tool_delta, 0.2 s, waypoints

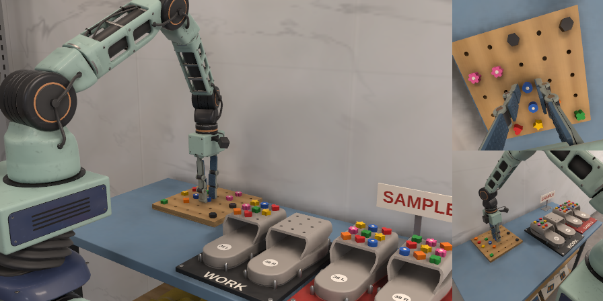R -57 496 1420, 0 100 -1, -60 -1 -80, 32. Base. Camera 536, 0 25 97, 100 1 0

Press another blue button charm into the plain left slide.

R500500500500500500477 B500500500
